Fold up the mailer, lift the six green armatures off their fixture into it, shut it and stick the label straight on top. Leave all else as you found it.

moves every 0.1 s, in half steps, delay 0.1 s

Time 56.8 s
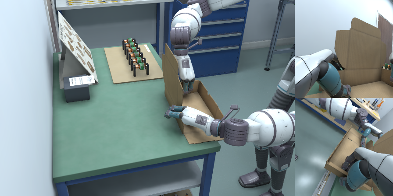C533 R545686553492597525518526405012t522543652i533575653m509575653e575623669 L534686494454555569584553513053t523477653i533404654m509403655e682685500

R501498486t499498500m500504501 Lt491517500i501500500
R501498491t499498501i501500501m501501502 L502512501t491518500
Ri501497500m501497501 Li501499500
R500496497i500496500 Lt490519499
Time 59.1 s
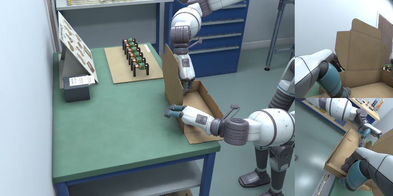C533 R545685552492597524518525405005t521543652i532568654m509568654e575623670 L534684493454556569584553514064t518487652i534403655m509403655e683684498

R500506500 L536490432474482488500t496501499
L517494438471496482500t501507500i499501500m500501500
L496496450469510478500t507500502i499503500m500503500
L487500463470518476500t508494503i500504500
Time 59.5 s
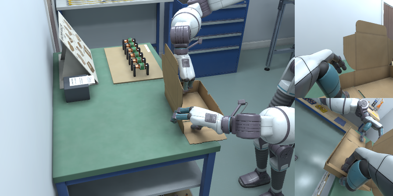C533 R546685552492597525518526405005t521543652i532568654m509568653e575623669 L539682480455571554587547511070t514494651i534404655m509404655e687680486

L489502475472522477500t505488502
L493502483475526477500t502489501m500501500
L495504489476528478500t501490500m500501500e449454444
Rt503529488 L493504493479530478500t501497499i499505499m500505499e443454452
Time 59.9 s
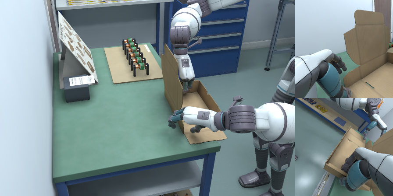C533 R545685552492597525518526405005t521543652i532568654m509568653e575623669 L538683475475586545594533489055t521482653i534407655m509407655e679671472

L492502487480528483500t501500500i500501500m500501500
L490500476479528492500t500499500i500502500m500502500
L490500473478526496500t500496500i500502500m500503500
L490500473478524499500t500494500i500504500
